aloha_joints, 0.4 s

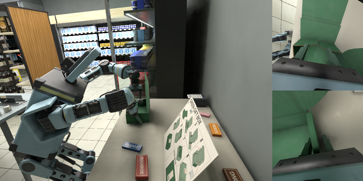R joints 137 13 -112 101 -107 77 -80, 556 -50 23, 43 -15 -89, -18 -98 8, 34. L joints 148 32 -120 87 -68 76 -57, 581 204 85, 1 0 -100, 97 -23 1, 62. Torso joints 311. Base. Camera 386 -962 604, 16 92 -35, 98 -20 -7
[2.579, 0.551, -2.088, 1.510, -1.185, 1.327, -0.988, 0.56, 2.387, 0.234, -1.957, 1.755, -1.864, 1.343, -1.399, 0.31, 0.311, 0.000, 0.000, 0.000]

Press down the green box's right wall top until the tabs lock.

[2.568, 0.548, -2.093, 1.505, -1.186, 1.324, -0.990, 0.57, 2.379, 0.272, -1.947, 1.803, -1.931, 1.290, -1.336, 0.31, 0.311, 0.000, 0.000, 0.000]
